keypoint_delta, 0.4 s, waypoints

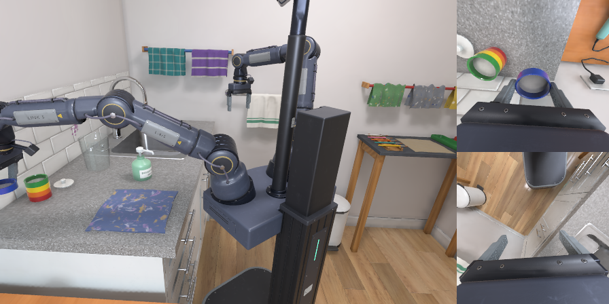R 63 296 1289, 0 100 0, -80 0 -60, 110. L -672 415 676, -25 97 1, -4 1 -100, 70. Base. Camera 1451, 1 39 92, 100 -3 0

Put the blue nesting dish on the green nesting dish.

R500500500500500500500500500 L503489592499500505499500496 B500500500
